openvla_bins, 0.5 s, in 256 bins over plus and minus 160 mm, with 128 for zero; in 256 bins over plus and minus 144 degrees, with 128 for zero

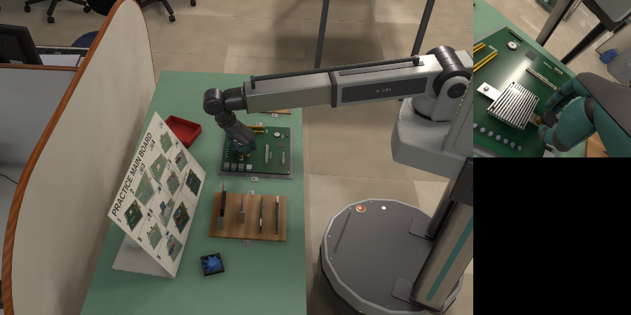R 15 -29 1663, -12 68 72, 98 19 -2, 28, tips 15 26 122, 23 69 123, 6 69 122, -9 31 78, -18 32 70. Base. Camera 1228, 0 -71 -71

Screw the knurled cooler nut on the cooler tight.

128 128 128 128 128 128 52 128 132 128 128 124 128 128 125 129 128 128 128 128 128 128 128 128 128
